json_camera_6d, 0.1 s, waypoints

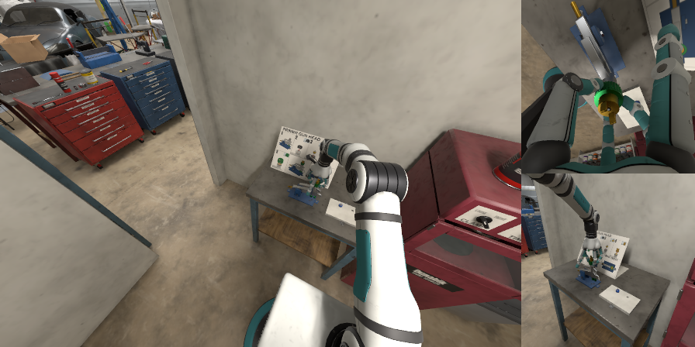R 309 50 967, -1 67 74, 94 26 -22, 38, tips 0 -26 147, 98 -32 142, 16 23 146, -16 22 146, -95 -31 143. Base. Camera 922, 0 -67 -74
{"arm": {"position": [0.309, 0.050, 0.967], "rotation": [0.339, -0.697, 0.632, 0.941, 0.256, -0.223], "gripper": 0.038, "thumb": [0.000, -0.026, 0.147], "index": [0.098, -0.032, 0.142], "middle": [0.016, 0.023, 0.146], "ring": [-0.016, 0.022, 0.146], "little": [-0.095, -0.031, 0.143]}, "base": [0.000, 0.000, 0.000]}

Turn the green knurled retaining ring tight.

{"arm": {"position": [0.311, 0.049, 0.966], "rotation": [0.556, -0.617, 0.557, 0.832, 0.411, -0.373], "gripper": 0.023, "thumb": [0.000, -0.006, 0.136], "index": [0.095, -0.030, 0.143], "middle": [0.006, 0.008, 0.139], "ring": [-0.007, 0.009, 0.138], "little": [-0.099, -0.033, 0.140]}, "base": [0.000, 0.000, 0.000]}
